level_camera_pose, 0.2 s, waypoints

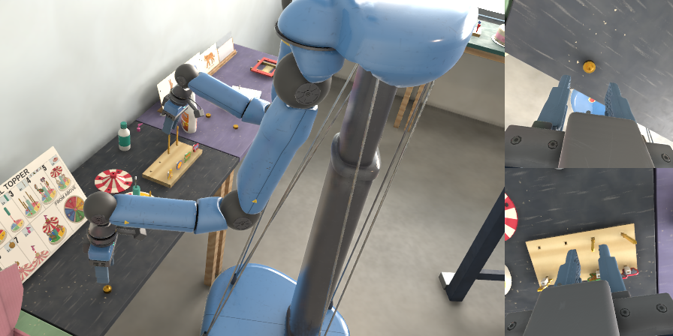R -165 1008 1444, -23 97 9, 39 1 92, 26. L -251 1049 845, -2 100 3, 0 -3 100, 46. Base. Camera 1141, 7 62 78, 99 -12 0
R459752611477597509539501592026 L437762461498600503500497600046 B500500500

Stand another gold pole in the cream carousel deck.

R459753612477597510539500592026
